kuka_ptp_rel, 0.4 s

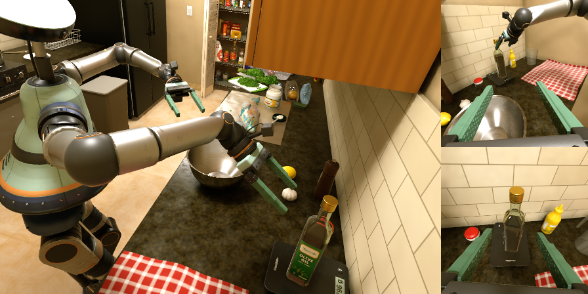R joints -11 116 11 103 -121 71 86, 477 -587 277, 46 -67 -58, -83 -56 -1, 80. L joints 102 25 -96 97 -22 22 -60, 424 -150 303, -1 -97 -24, -100 2 0, 79. Torso joints 394. Camera 79 -895 715, 45 70 -56, 87 -49 8

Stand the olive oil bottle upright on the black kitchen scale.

END
